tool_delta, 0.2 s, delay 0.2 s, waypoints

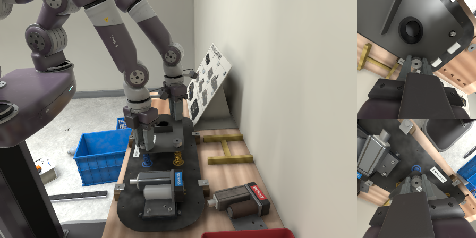R -122 418 611, 0 100 1, -82 -1 57, 28. L -27 417 792, 0 100 0, -47 0 88, 28. Base. Camera 497, -2 48 88, 100 5 0

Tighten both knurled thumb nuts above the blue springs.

R500500500499501544488 L500500500500500544488 B500500500
